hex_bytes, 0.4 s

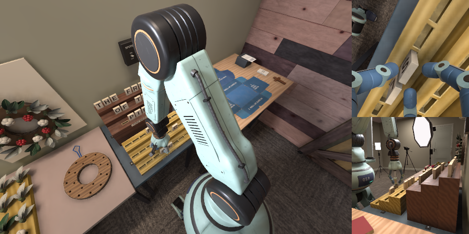R -76 705 314, 0 100 0, -63 0 78, 34, tips 0 -25 147, 22 12 146, -22 12 147. Base. Camera 790, 0 80 60, 100 0 0

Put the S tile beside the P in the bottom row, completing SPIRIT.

8007FC911800800800C29800800800800800800800800800800800800
